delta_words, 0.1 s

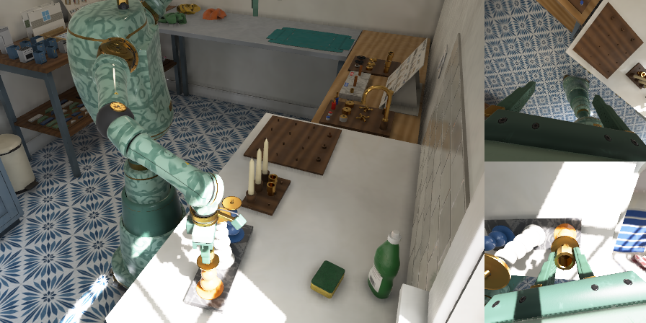R -84 778 684, 0 100 0, -7 0 -100, 33. L 55 452 1710, 2 100 0, 2 0 -100, 110. Base. Camera 945, 0 59 81, 100 -1 0

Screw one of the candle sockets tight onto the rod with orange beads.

R right 1 cw 27 close 8 L right 1 B500500500
